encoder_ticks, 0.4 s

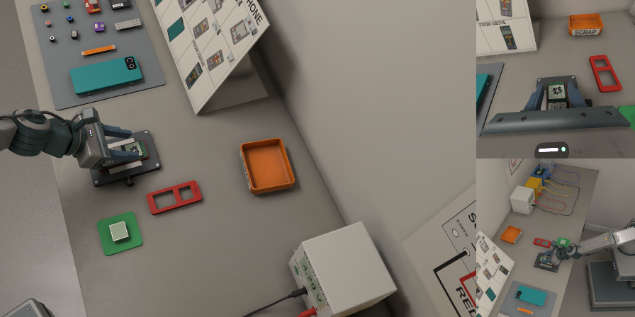R joints -68 38 -56 115 -60 5 -73, 631 142 52, 74 -23 -63, -31 -95 -1, 47. Torso joints 412. Base. Camera 422 -360 975, 36 32 -88, 77 -63 9
1271,2481,1416,3355,1362,2108,1222,47,412,0,0,2048

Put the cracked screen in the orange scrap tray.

1267,2510,1403,3354,1363,2089,1235,44,412,0,0,2048
